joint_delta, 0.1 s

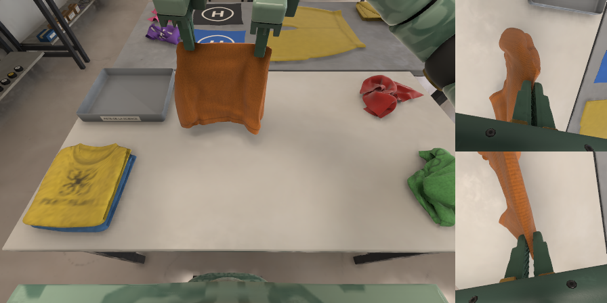R joints 100 16 -66 86 128 -140 36, 556 -67 298, 25 -1 -97, 96 -13 25, 8. L joints 118 20 -92 81 129 -108 -2, 578 79 298, 24 -1 -97, 96 -13 24, 3. Torso joints 288. Base. Head 0 56. Camera 157 0 511, 56 0 -83, 0 -100 0

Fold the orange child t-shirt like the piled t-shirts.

R483496525489468494446501 L505498493509478516538498 B500500500 E500500
